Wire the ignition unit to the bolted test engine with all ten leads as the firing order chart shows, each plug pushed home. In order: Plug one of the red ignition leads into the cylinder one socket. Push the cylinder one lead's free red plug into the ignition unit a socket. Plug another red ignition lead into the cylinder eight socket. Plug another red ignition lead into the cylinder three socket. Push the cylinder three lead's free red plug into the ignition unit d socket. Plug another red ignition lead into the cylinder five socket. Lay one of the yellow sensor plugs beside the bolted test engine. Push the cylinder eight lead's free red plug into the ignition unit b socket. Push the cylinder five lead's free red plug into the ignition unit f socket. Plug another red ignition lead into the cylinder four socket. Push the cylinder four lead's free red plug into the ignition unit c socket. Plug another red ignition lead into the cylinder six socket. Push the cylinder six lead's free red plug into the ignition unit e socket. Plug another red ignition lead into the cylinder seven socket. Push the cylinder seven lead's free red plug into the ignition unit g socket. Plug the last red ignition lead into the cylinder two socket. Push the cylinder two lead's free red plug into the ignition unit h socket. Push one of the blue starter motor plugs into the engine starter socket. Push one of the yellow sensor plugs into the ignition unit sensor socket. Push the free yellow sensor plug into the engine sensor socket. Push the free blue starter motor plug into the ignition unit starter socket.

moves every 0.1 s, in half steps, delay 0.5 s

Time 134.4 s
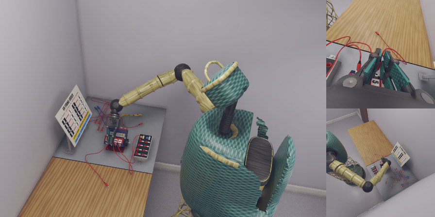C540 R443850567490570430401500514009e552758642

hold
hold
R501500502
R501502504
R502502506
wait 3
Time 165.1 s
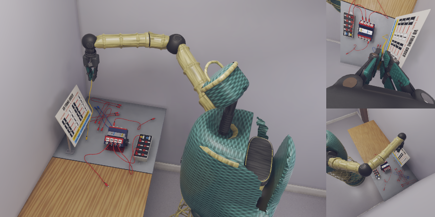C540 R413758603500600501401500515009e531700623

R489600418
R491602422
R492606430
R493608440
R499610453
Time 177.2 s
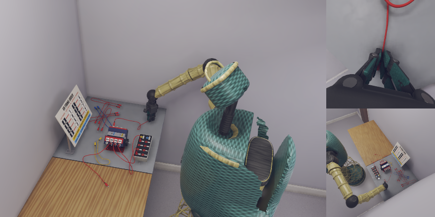C540 R508882663501600500445500584009e600748650

R480424478513508521500
R470414467519512531500
R459408456525518542500
R451406448528520549500
R451412436524520555500
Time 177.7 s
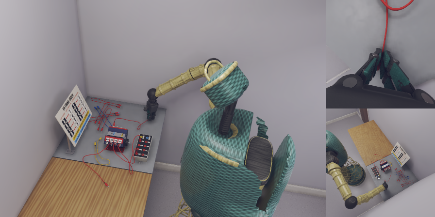C540 R507876662497600502447497584009e605747650

R453420426518518557500
R461436412511516554500
R469456396501512551500
R476474385493508548500
R481486376487506544500
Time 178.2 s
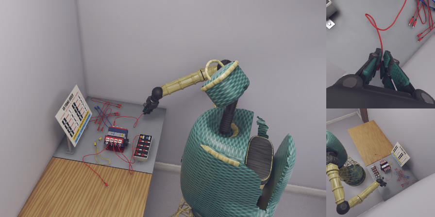C540 R496852651463589526469461587009e625748647

R485492375485504543500
R485492375483504543500e445508509
R483492371482502542500e432518512
R486494368480502542500e412528511
R497508383480500547500e410540508
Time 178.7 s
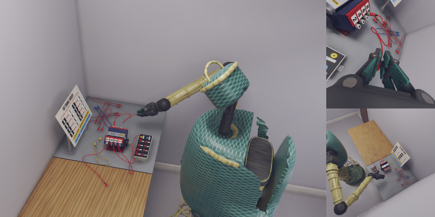C540 R488841624431564533499454589009e627750647

R511528403480496547500e419550502
R528552424478494547500e418552500
R540568443478492547500e402558492
R534576461481490544500e403560489
R521576472485490534500
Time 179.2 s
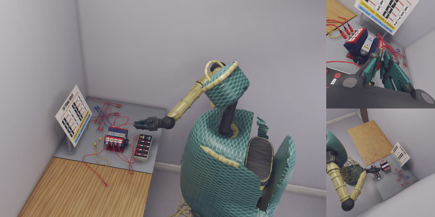C540 R484839591411538527517472594009e608755650

R507566484489494522500
R493552494496498510500
R488532498499500503500
R490520497
hold
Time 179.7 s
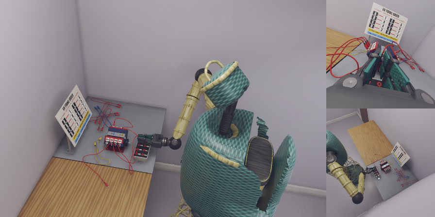C540 R492855577401504516516497599009e585770648

R500502500
hold
hold
hold
hold
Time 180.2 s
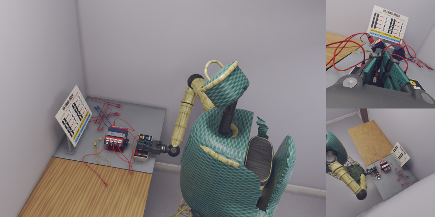C540 R490864577401499515515500599009e578777646

R501502497
R501506497500498500500
R501510497
R501510497
R499510498
R499512498
R499512498
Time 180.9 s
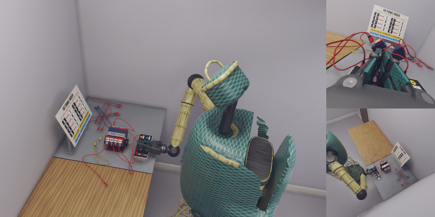C540 R490865577401499514514500599009e578777645

R499514498
R499516498
R500518500
R500516500
R499500498499500498500
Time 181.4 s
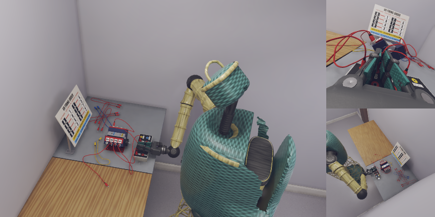C540 R490867577401498514514500599009e576779645

hold
hold
hold
R499500498
hold
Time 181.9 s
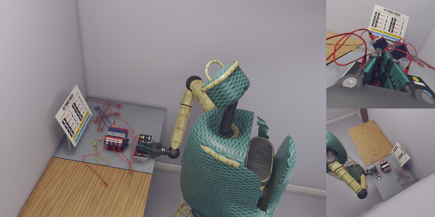C540 R490868577401498514514499599009e575780644

R499500498499498498510
R499500498499498498507
hold
hold
hold
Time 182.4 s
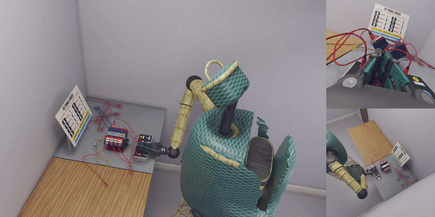C540 R490868577401499514514500599009e576780645

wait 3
R502500499
hold
hold
R500500500
hold
hold
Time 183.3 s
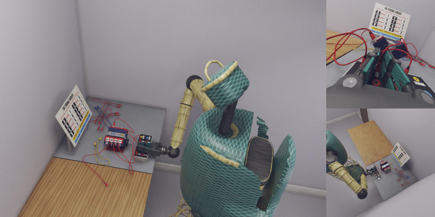C540 R490868576401499514514500599016e576779645

R506498498
R512496497
R523490493
R534482489499500496500
R546474475496500489500
R554468457490502480503
R539474435481502469500
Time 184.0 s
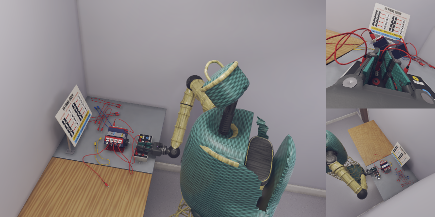C540 R492868576401499514514500599016e577779645

R515482419477504458506
R480490411475504452500
R452498411475506452507
R434502414475508454500
R429502418478508455500
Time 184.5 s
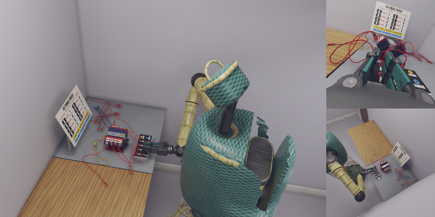C540 R503862568402515514515506599019e585774647

R429502418480510454506
R430502420480512454500
R426502422480512454507
R422504428482514454500
R420506433483516453500e390470440
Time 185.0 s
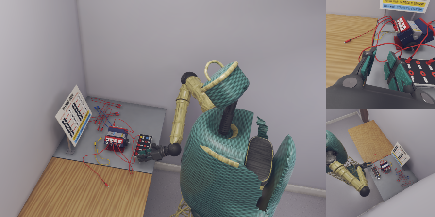C540 R491861545419557512527519594031e559772643

R412508440485518450508e403478440
R405512450484518448500e415490439
R402518459485518450507e424500438
R405528467488518453500e426508433
R419536474491516461500e439520438
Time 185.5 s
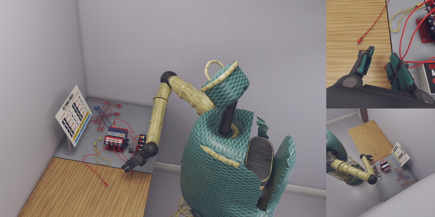C540 R470863525450586508547519586044e526765628

R441542482493512472500
R467540492498506484500
R488530498500502494500
R498522501500502500503
R502512499500500500503
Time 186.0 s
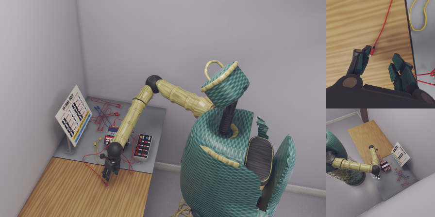C540 R445869514492600502566504575058e505766611

R500502500
hold
hold
hold
hold
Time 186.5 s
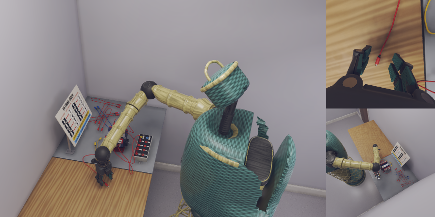C540 R441876513501600501569499573061e501770606

R499506498499502503465
R497510499499504503500
R497512499500506500500
R497512499500504500500
R499518498
R502520499
R502518499
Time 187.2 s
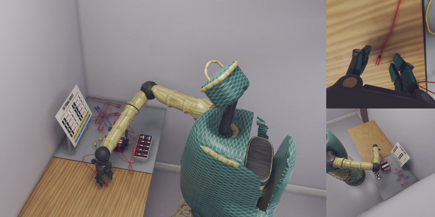C540 R441877513499600500569500572042e501771606

R500516500
hold
R500506500500502500474
hold
hold
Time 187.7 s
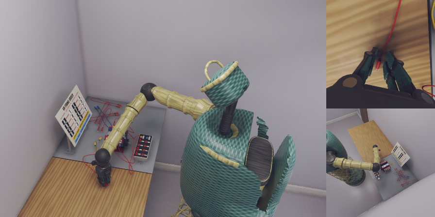C540 R440882513500600500571500571026e501773605

hold
hold
hold
R499496498
R500484500499500503500
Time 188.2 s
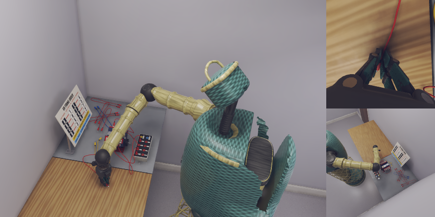C540 R440882513500600500571500570009e501774605

R507466502500498506500
R519450505502496510500
R540438510504490520500e532464543
R561432519506486532500e551464559
R584432527511482545500e567464570
R595436538515478554500e581476573
R593442551518478555500e594492575
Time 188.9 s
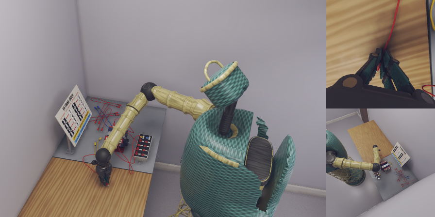C540 R441877513497600500570502571009e503770608

R586450565519480553500
R577458579520482550500
R570464589520484550500
R565468593522486549500
R564470595524488549500
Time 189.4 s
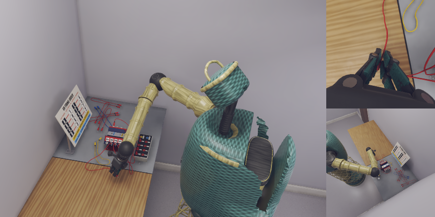C540 R461860521459591506554519582009e522763626

R563476593525490546500
R563490587525490546500
R560504582525492546500
R561524577527494545500
R561540573527496545500
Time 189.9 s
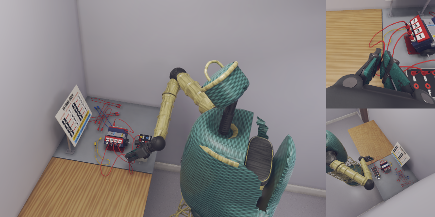C540 R480849543423562510530522593009e559764644

R551554564524496540500
R536562552520498533500
R514558535513500523500
R495548519507500512500
R488532507504502505500
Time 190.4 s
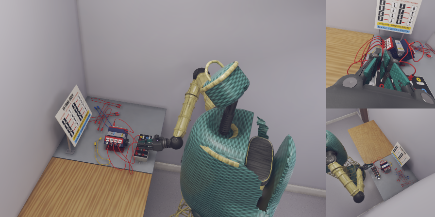C540 R496849565404523514516509598009e591769649

R492520501
R496510500
hold
hold
hold
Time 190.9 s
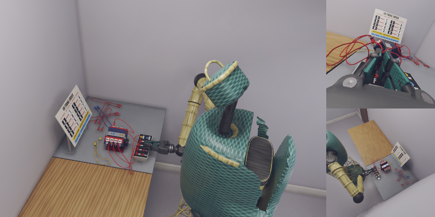C540 R502863575401499513513500599009e587778646

hold
R500500500499500498500
hold
R499504498
R499508498
R499510498
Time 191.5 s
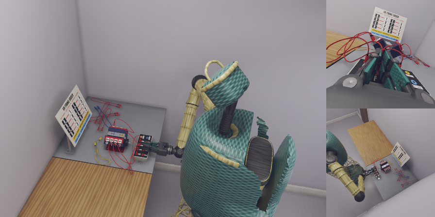C540 R501865575401499514514500599009e585779646

R500512500
R498514501
R498516501
R498516501
R498518501
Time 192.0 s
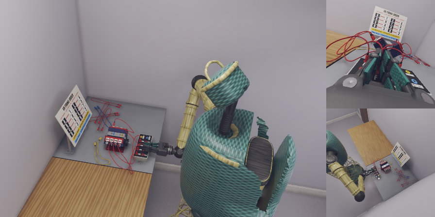C540 R501866575401499514514500599009e585779646

R498516501
R500500500500500500500
R498500501500500496500
hold
hold
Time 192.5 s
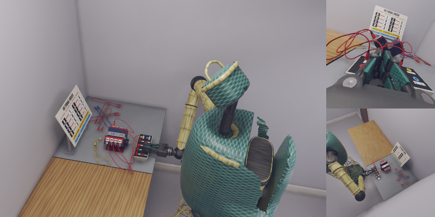C540 R501868575401498514514500599009e583781645

hold
R500500500500500500500
R500500500500500500510
R500500500502500499507
hold
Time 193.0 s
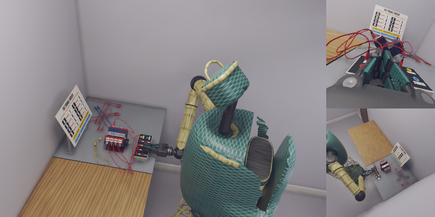C540 R501868575401500514514500599009e583780645

hold
R499500498
hold
hold
R506498498
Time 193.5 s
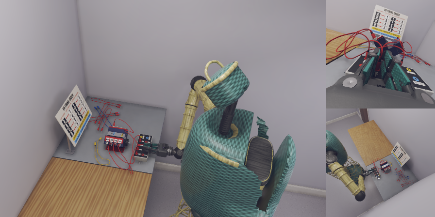C540 R501868575401500514514499599016e584780645

R512496497
R522486496497500499500
R530470495493500498500
R531446496482500498500
R523422499471502497500
R508400503454502497500
R494388507440502496500
R478394515437504493500
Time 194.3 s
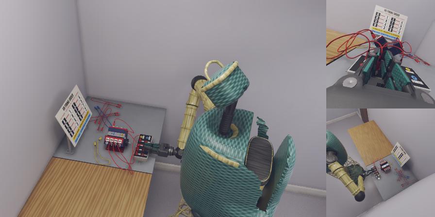C540 R504866575401501514514501599016e588778646

R462408524440506489504
R439434537445508487500
R420460549454508486504
R405484559461508483500
R397496565465508482504
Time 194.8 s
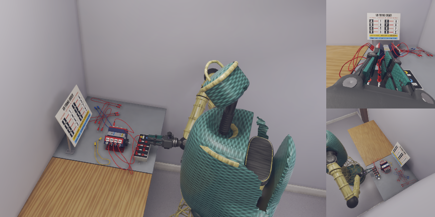C540 R507842576402510514517538591016e615760649

R393500566467510483500
R391500567469512482503e437486510
R391500567470512479500e426482508
R392502569470514479504
R392500569470516479500
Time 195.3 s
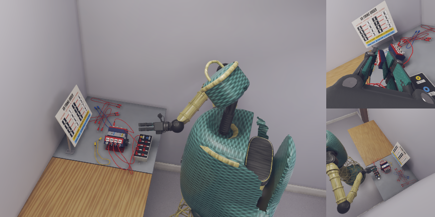C540 R487830588405529513531570564026e620753648

R391502567470516479504
R393502566470518479500
R395502565472518479504
R401506561474518478500
R410514555477518475505
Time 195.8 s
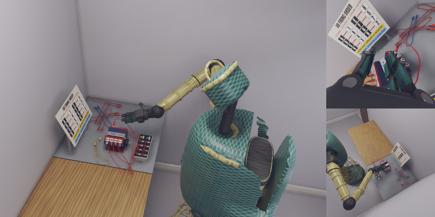C540 R458831607413548512549579537034e600746650

R436522538483516474500
R463526521490510474500
R481532512492508475500
R482530514494508474500
R482536514495506472507e414468457
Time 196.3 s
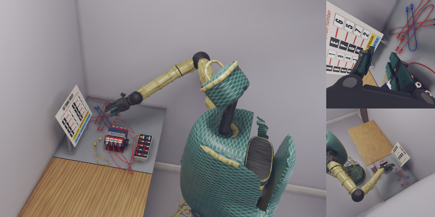C540 R431833625426567509567574507045e570731647

R485544510494506468500e439516477
R495556504492506464500e452542487
R497558503494504464500e448548484
R494564502493504462504e439554477
R494584502492504454500
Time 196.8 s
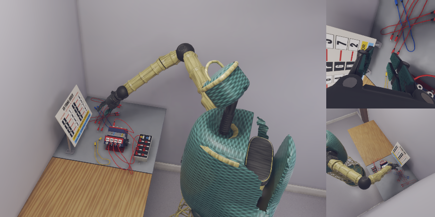C540 R421840631444582508582556494050e544716636

R494596502493504451500
R497590499495504461500
R498570501497504475500
R503544501
R502522499502500499503
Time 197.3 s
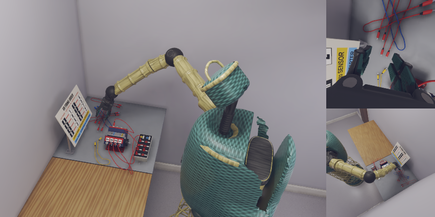C540 R419856633475597503596525488058e528731630

R500508500503500501503
R499502498
hold
hold
hold
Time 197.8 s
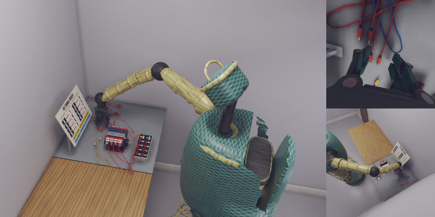C540 R419875633500600499599499485058e516746623

hold
hold
R499504498506500500460
R500506496512500497460
R500508494516502496460
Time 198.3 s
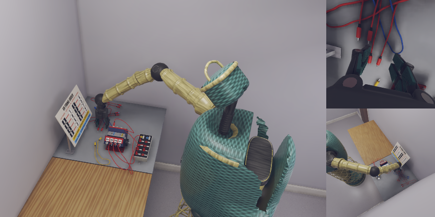C540 R419876633500600500599500485061e515746622

R500508496516502498469
R501512497511500500500
R501516502
R501518504
R501516502
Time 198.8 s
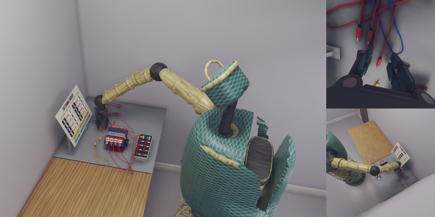C540 R419877632502600507599500484024e512745620

hold
hold
hold
R499504498502500499484
hold
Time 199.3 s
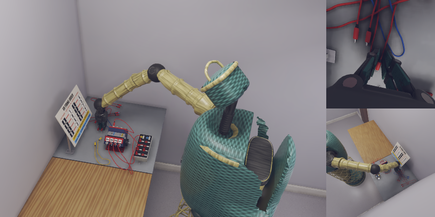C540 R419881633502599511599500484016e510746618

R499502498500500500500
hold
hold
hold
hold
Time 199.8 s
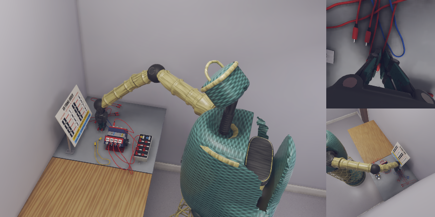C540 R419881633502599512599500484009e510746618

R500494500
R500482500
R501462508
R504442520
R507424538
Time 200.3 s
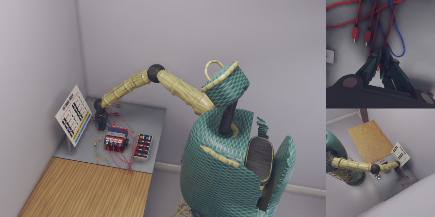C540 R419881633502599511599500484009e510746618

R511412554
R512404564
R512400568
R509396556503502501500
R506390536505502502500
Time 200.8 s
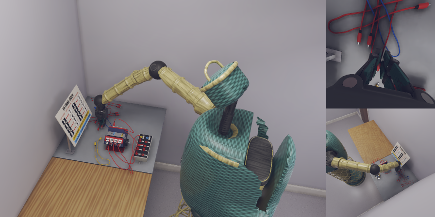C540 R420870637502599512599500484009e514739621

R503382512510502503500
R500376494513502506500
R498374484516504507500
R496372480516504509500
R496372478519502510500
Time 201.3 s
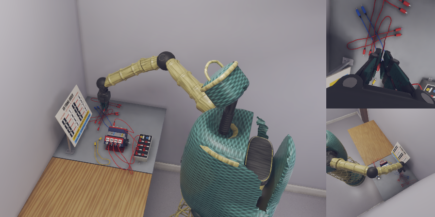C540 R422843653500599513599502483009e525725627

R496372478522502513500
R496372480527502515500
R496372480531500518500
R496376480533500517500
R498380484533500517500
